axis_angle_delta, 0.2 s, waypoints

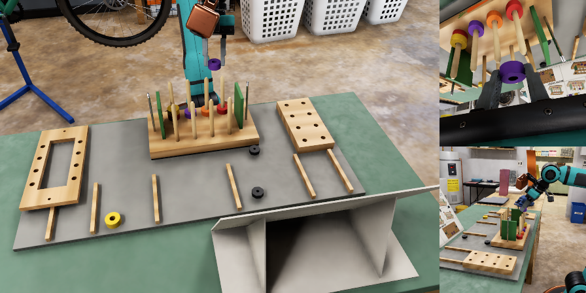R 400 44 212, 53 -2 -85, 5 100 0, 35. Camera 1290 28 749, -72 2 -70, 4 100 -1

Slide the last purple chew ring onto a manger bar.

position: 1.1 -2.8 -1.3; rotation: 0.01 -0.07 1.00 9.7; gripper: 0.0
